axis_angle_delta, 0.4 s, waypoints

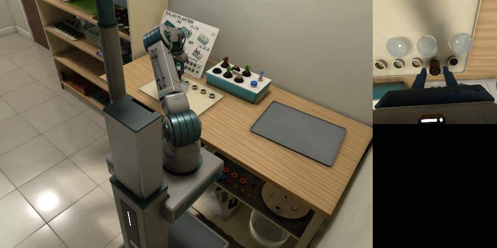R 565 463 71, 13 0 -99, -4 100 0, 43. Base. Camera -504 -473 906, 59 47 -66, 65 -76 4

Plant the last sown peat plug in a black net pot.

position: 0.0 0.0 -0.5; rotation: 0.75 -0.63 0.21 0.1
base: 0.0 0.0 0.0
